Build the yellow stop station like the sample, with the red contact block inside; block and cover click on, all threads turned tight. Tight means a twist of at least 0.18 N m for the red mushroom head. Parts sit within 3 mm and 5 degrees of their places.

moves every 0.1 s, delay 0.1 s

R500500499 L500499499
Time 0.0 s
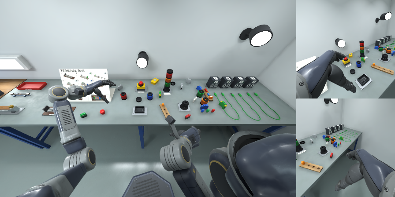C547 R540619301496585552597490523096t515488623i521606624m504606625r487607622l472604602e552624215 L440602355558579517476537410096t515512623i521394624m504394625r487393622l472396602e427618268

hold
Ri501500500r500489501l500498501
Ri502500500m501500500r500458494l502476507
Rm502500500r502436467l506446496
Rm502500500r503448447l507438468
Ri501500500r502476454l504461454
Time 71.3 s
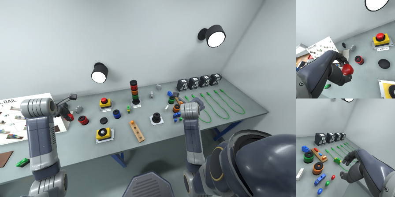C547 R565625344507594533578474556027t515526624i524568625m507569625r490540566l479539559e547634251 L386620325499600500567501425033t515478624i523430625m506430625r490457556l478458551e406621247

L545513497500509499500e497502488
L540513494500508500500e498503488
L535513493500507500500e499502488
L530512492500506499500e499502489
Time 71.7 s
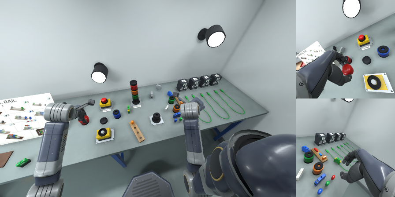C547 R565625344507594533578474556027t515526624i524568625m507569625r490540566l479539559e547634251 L405625324500600500556500417033t515478624i523430625m506430625r490457556l478458551e405622242

L525510491500505499500e500502490
L520508492500504500500e500502492
L515506493500503500500e500501494
L511505494500503500500e500501495
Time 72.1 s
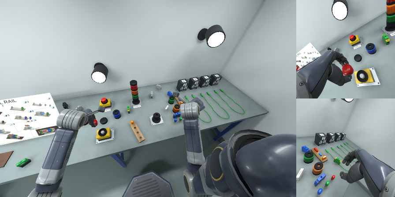C547 R564625344507594533578474556027t515526624i524568625m507569625r490540566l479539559e547634251 L416630321500600500549500413033t515478624i523430625m506430625r490457556l478458551e405623237

L506503496e500501497
hold
L501499499
hold
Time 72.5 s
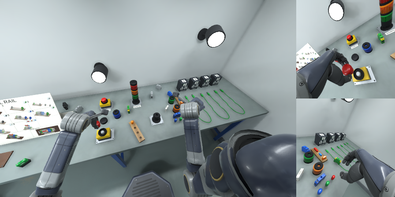C547 R564624344507594533578474556027t515526624i524568625m507569625r490540566l479539559e547634251 L419632319500600500547500412033t515478624i523430625m506430625r490457556l478458551e405623236

hold
L500509499
L500520499
L500528499
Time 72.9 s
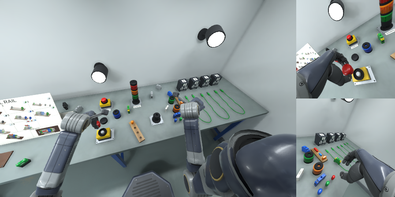C547 R564624344507594533578474556027t515526624i524568625m507569625r490540566l479539559e547634251 L419633319500600500547500412033t515478624i523430625m506430625r490457556l478458551e406624235

L500531499
L501528499e516507484
L501521499
L500511499
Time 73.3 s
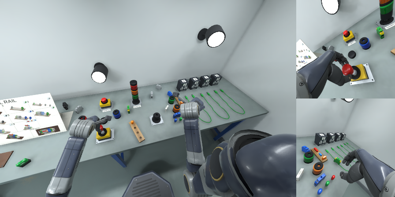C547 R564625344507594533578474556027t515526624i524568625m507569625r490540566l479539559e547634251 L419646319500600500547500412033t515478624i523430625m506430625r490457556l478458551e413628227

hold
hold
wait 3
L499500498
hold
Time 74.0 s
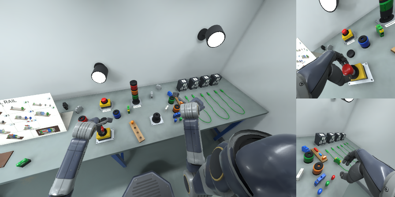C547 R564625344507594533578474556027t515526624i524568625m507569625r490540566l479539559e547634251 L419649319500600500547500412033t515478624i523430625m506430625r490457556l478458551e415629225

L500499499
hold
hold
L500506499
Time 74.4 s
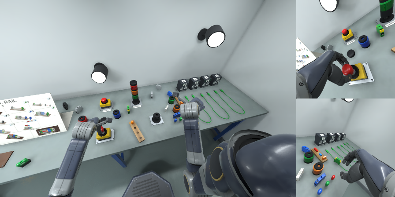C547 R564625344507594533578474556027t515526624i524568625m507569625r490540566l479539559e547634251 L419649319500600500547500412033t515478624i523430625m506430625r490457556l478458551e415629225

L500512499t500484497
L501512499
L501508499
L501504499
